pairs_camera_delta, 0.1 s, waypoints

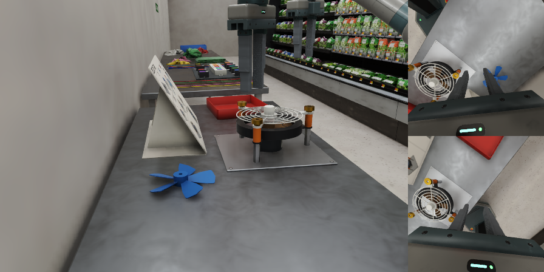R 332 -275 1110, 4 95 32, 83 -21 51, 45. L 108 -115 744, 4 95 31, -59 27 -76, 45. Camera 1189, -3 -95 -32

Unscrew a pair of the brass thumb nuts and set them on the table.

R: position x=-43 y=+22 z=-10 rotation rx=+1.7 ry=+48.6 rz=+16.8 | L: position x=+28 y=+22 z=+102 rotation rx=+1.2 ry=+21.4 rz=+7.2
